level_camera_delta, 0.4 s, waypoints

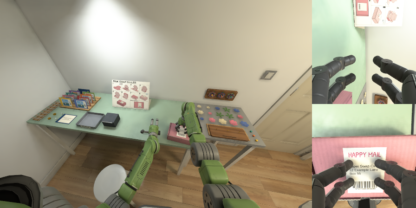R 215 727 509, 0 100 1, 96 0 -28, 36, tips 18 -26 147, 18 26 146, -18 26 146, -18 -26 147. L -12 669 539, 5 29 95, 10 -95 29, 29, tips 18 23 146, 18 -23 147, -18 -23 146, -18 23 146. Base. Camera 809, 0 66 76, 100 0 0

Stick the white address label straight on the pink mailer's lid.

R495499478502500499499t500499501i500499501m500500500r500500500 L500500499500500500501t500500500i500500500m500500500r500500500 B500500500
